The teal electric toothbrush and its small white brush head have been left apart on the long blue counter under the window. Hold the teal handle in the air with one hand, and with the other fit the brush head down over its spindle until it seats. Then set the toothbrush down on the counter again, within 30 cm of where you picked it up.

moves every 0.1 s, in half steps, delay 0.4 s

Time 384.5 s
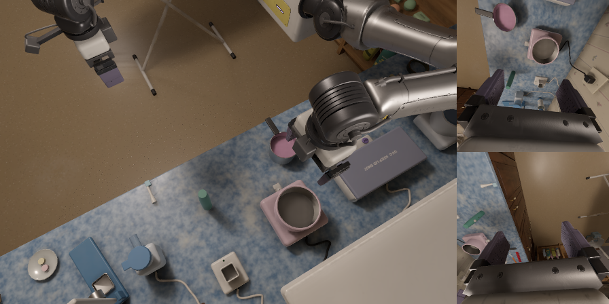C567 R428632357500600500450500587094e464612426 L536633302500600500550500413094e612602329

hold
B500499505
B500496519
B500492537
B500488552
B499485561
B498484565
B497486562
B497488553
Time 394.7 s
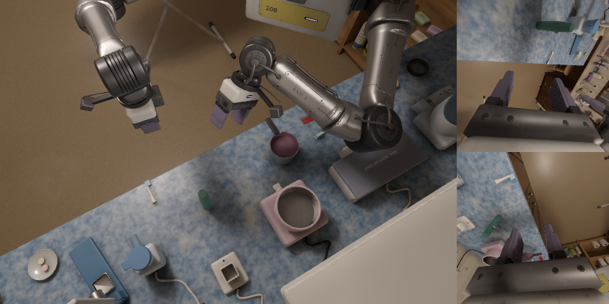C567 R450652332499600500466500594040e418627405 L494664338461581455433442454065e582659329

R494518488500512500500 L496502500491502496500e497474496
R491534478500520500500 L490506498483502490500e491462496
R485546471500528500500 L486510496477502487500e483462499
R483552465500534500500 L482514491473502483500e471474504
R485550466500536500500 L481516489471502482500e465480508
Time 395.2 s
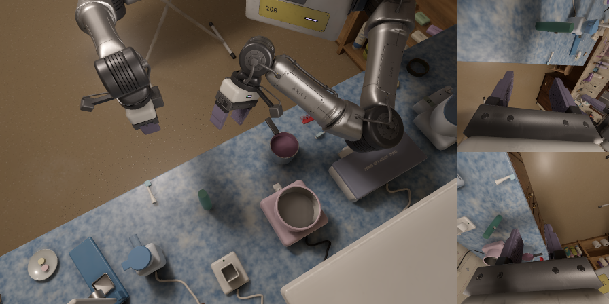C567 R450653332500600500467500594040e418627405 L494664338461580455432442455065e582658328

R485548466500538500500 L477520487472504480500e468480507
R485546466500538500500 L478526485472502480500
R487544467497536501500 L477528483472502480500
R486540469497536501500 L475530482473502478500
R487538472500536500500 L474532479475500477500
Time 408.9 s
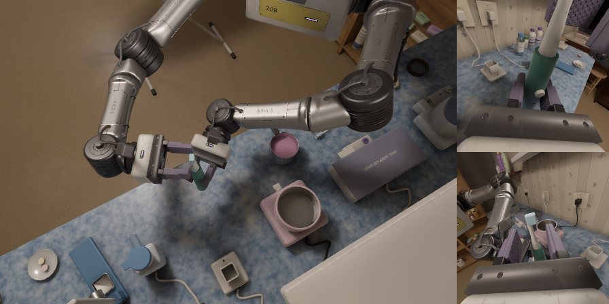C567 R475645304600500492492503400045e435658388 L476672299463517409407500538029e567631332

R447476504 L509538476501462498500
R466484502 L510546474501462498500
R484492501 L511554476500468500500
R494496499 L509560480500474500500
L506554487500482500500
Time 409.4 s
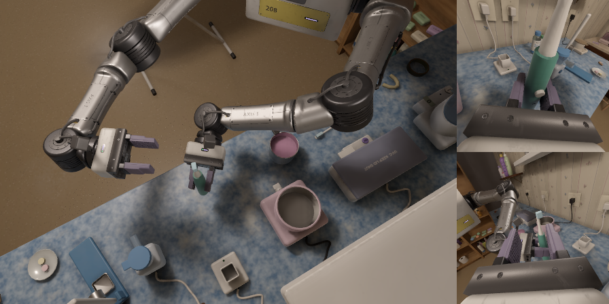C567 R456640306600500492492503400045e435650387 L478678296487519403401500513029e559638335

L503540495
L501524498500498500500
L501514498
hold
hold
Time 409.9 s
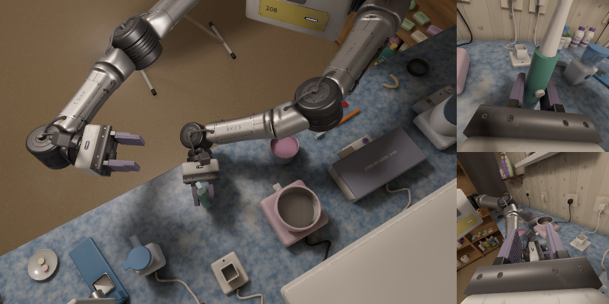C567 R451638306600500492492503400045e438645384 L480692290514520403401501486029e549651342

L500502500500500500518
hold
hold
hold
hold
hold
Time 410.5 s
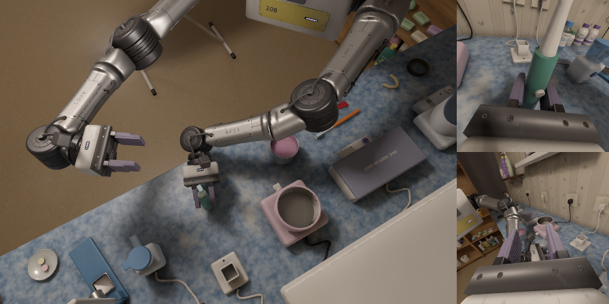C567 R451638306600500492492503400045e438645384 L480695290515520403401501485029e548654343

L498500504500500500519
L498500510
L496500522
L495498539
L491494557e488488506
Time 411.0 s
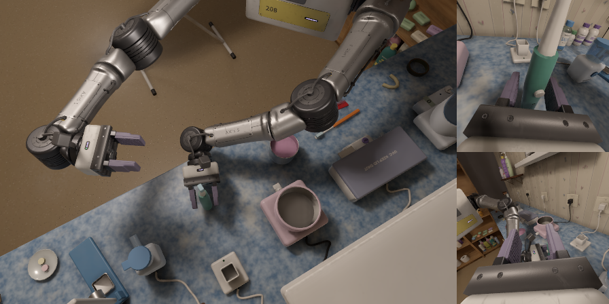C567 R451638306600500492492503400045e438645384 L480695290515520403401501485047e548654343

L488486572
L487478580
L488474583
L488472576
L491476557
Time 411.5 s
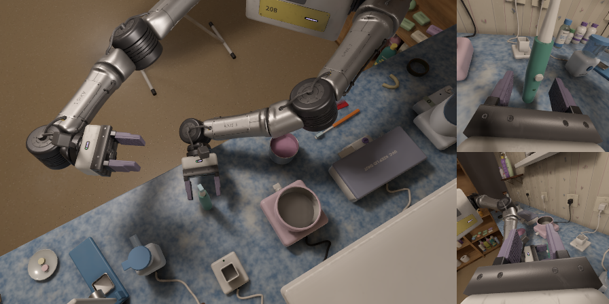C567 R451638306600500492492503400045e438645384 L479695298515520403401501485066e547653343

L495486535
L499494515
hold
L500500500
hold
